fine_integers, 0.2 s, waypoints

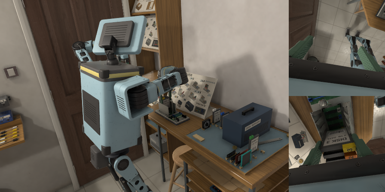R 455 88 114, 0 0 -100, -100 8 0, 70. L 313 410 348, 0 0 -100, 0 -100 0, 110. Base. Camera -476 -1079 791, 50 78 -39, 81 -57 -12
45507,8806,11394,-21272,23081,-27,6957,31264,41048,34765,-31413,-13,15,11000,0,0,0

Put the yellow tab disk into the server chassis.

45436,8751,11693,-21314,23105,-41,5965,31185,41022,34821,-31413,-11,-4,11000,-12,-1,-1
